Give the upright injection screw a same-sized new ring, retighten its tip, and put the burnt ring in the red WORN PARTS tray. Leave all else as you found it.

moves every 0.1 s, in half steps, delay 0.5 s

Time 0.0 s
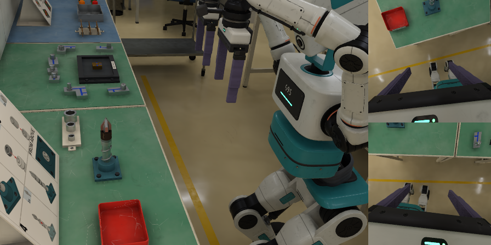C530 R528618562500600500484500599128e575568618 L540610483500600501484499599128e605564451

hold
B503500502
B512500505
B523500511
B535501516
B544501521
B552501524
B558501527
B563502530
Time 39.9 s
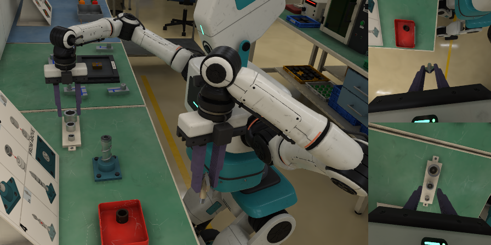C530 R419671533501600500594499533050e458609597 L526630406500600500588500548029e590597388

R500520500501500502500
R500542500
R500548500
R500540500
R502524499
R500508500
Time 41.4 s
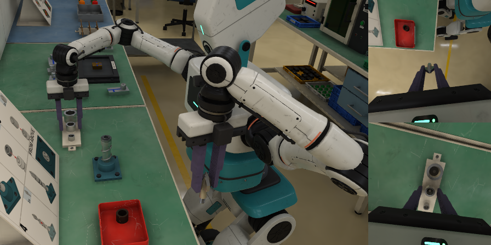C530 R420683533500600500594500533042e457614598 L526630406500600500588500548029e590597388

R500444500
R503416497
R506398493e508456486
R515394483e508450477
R525400471
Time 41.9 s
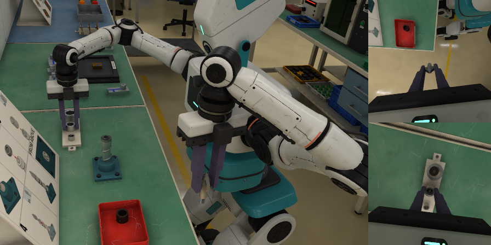C530 R420682533500600500594500533031e457613598 L526630406501600500588500548029e590597388

R539416451
R550432436
R559456426
R565474419
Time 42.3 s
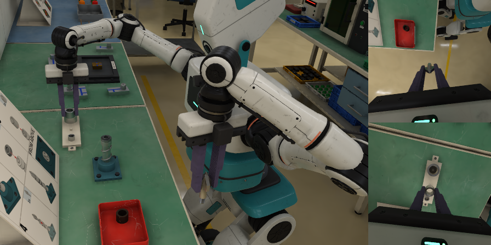C530 R420663532500600500594500533031e459605595 L526630406501600500588500548029e590597388

R570488415e503470445
R570496415
R570500415
R568502416
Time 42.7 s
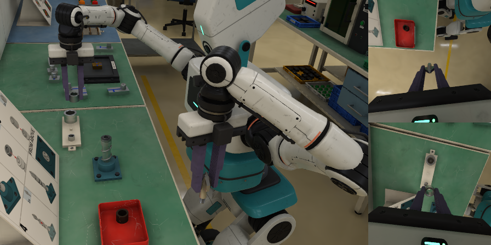C530 R430645520499600500594500533031e459596585 L526630406501600500588500548029e590597388

R565508419
R558516428
R535528457e504496466
R513536484
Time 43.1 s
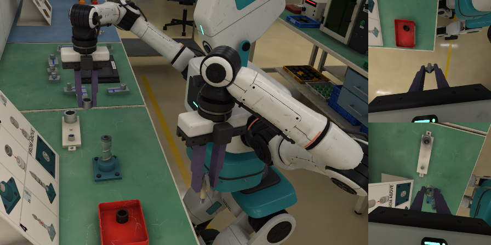C530 R445643502499600501594500533031e459591572 L526630406500600500588500548029e590597388

R502526499
hold
R498500501
hold
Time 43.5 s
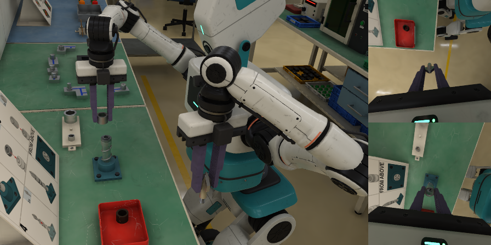C530 R459647485499600501594500533031e461589559 L526630405501600500588500548029e590597388

hold
hold
R502510499
R503520501
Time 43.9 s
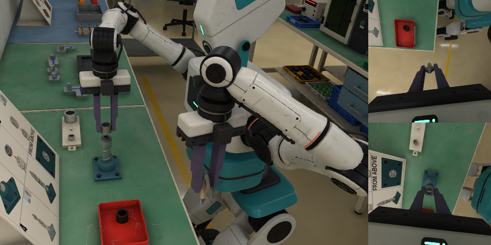C530 R460650485500600500594500533031e460590560 L526630406500600500588500548029e590597388

R501520502
R500516500
R500514500
R500512500
hold
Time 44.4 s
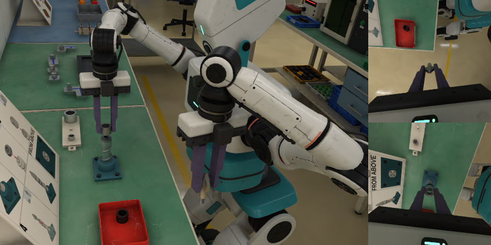C530 R460653485500600500594500533031e459591560 L526630406500600500588500548029e590597388

R500504500
hold
hold
R500500500
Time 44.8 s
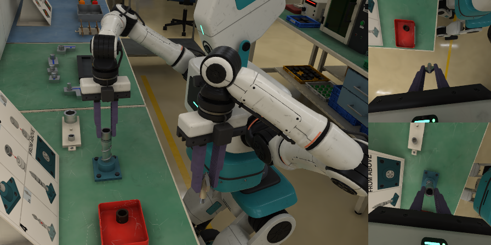C530 R460656485500600500594500533031e459592560 L526630406500600500588500548029e590597388

hold
hold
hold
R500500500500500500514
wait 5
R500490500 L496498506
R501466502 L483498522e484490502
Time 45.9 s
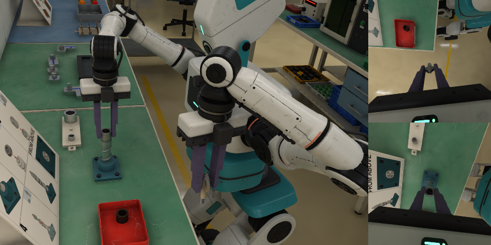C530 R460656485500600500594500533045e459592560 L526630406500600500588500548029e590597388

R501446513 L468498540e467480504
R493436537 L454500558e456464513
R486444565 L444500571e449450524
R483470590 L438500578e444446532
R481490602 L434498579
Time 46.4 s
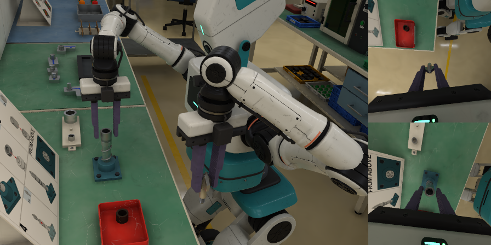C530 R460654485500600500594500533045e459591560 L525630407500600500588500548029e588596388

R479496607 L433498582
R479496607 L435500581
R481496606e518526592 L434500579
R480496604e525526587 L434498579e437462559
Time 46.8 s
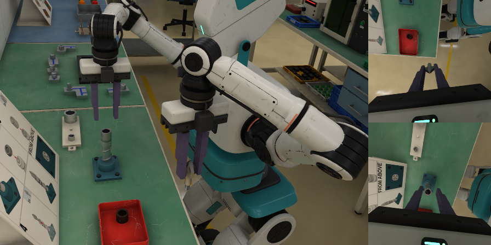C530 R458642495500600500594500533045e461588572 L514630420501600499588499548029e577585393

R478498605e525532582 L434498579e439464564
R480498604e528536577 L434498579e436472563
R481496602e528536568 L434500579
R482496588e528532556 L434500579501498504500
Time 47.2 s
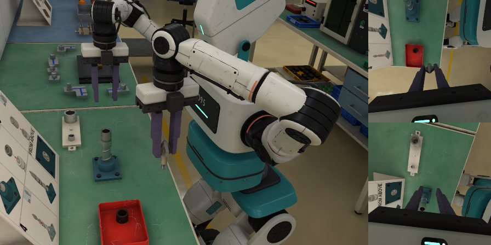C530 R453641518500600499594501533045e463594593 L500630437501600499588499547029e561576403

R487498567 L434500579
R491498544 L436498578501500502500
R495500521 L436500578
R500500504500502500500 L437504576
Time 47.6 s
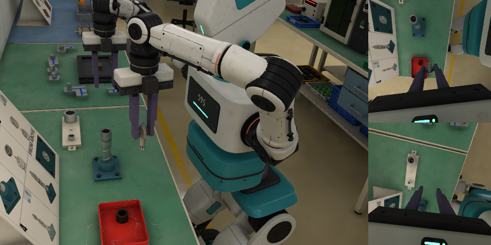C530 R449640541500600499594501533045e469602610 L485630454501600500588499547029e546570417

L443514569
L454526554
L476534526
L493532505
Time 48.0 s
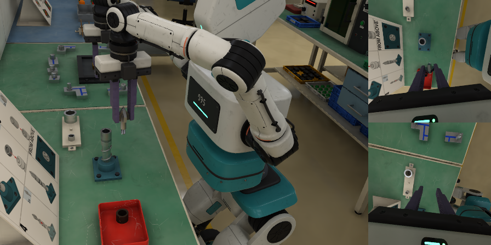C530 R446640554500600500594500533045e472606616 L469630474501600500588499548029e531571433

L501516497
hold
hold
hold
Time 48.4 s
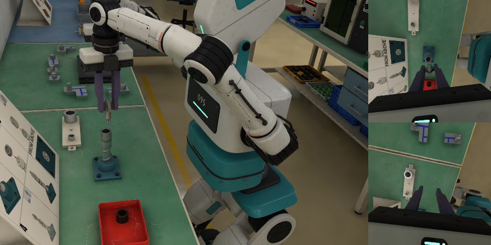C530 R446640554500600500595500533045e472606616 L460634485501600500588499548029e521576444

L499516498
L499532498498500501500
L499534498
L500528500
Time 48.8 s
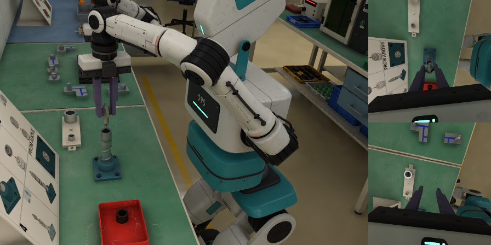C530 R446640554500600500595500533045e472606616 L460638485500600500588500548029e522576443

L500522500
L500518500
L500518500
L499516498
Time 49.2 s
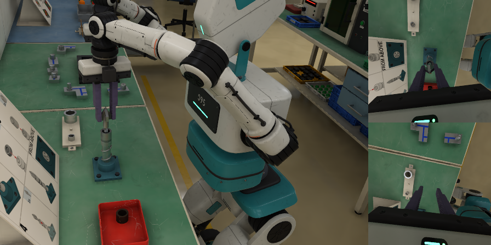C530 R446640554500600500595500533045e472606616 L459643485500600499588500548029e521576442

L499510498
hold
hold
L499502498500528500500
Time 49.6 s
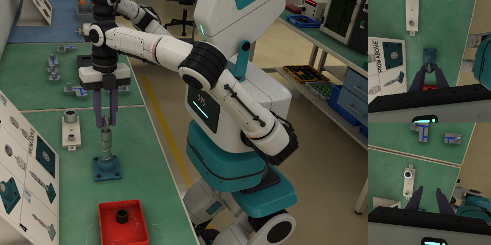C530 R446640554500600500595500533045e472606616 L460648485500600500588500548029e520577441

L499502498500560500500
L499502498500586500500
L499502498500602500500
L499502498500608500500
L499502498499610498500
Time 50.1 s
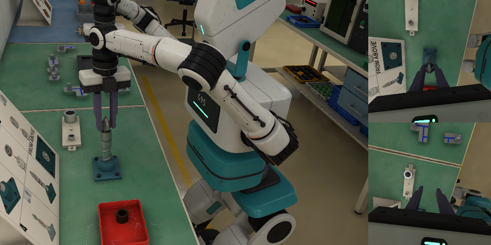C530 R446640554500600500595500533045e472606616 L460649485500600500591500541029e520578440

L499502498499610498500e488520490
L499502498499610498500
L499502498497610499500
L499502498497610499500
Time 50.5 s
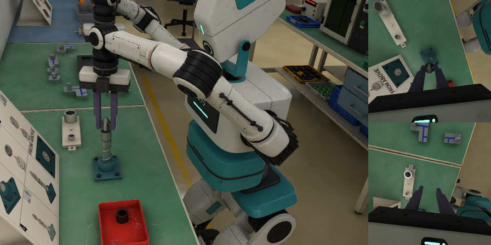C530 R446640554500600500595500533045e472606616 L460649485500600500598500480029e517583436

L499502498497610499500
L499502498497610499500
L500502500497610499500
L500502500497610499500
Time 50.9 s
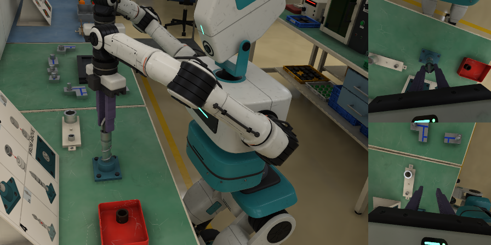C530 R446640554500600500595500533045e472606616 L460649485499600500551501414029e514588433

L500502500497610499500
L500502500497610499500e492514501
L500502500497610499500
L500502500497610499500
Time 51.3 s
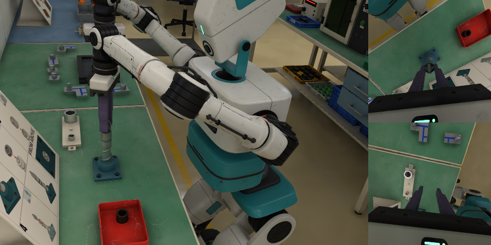C530 R446640554500600500595500533045e472606616 L460649485499600500470500405029e511593431

L500500500497610499500
L500500500497610499500
L500500500497610499500e501498502
L500500500499610498500
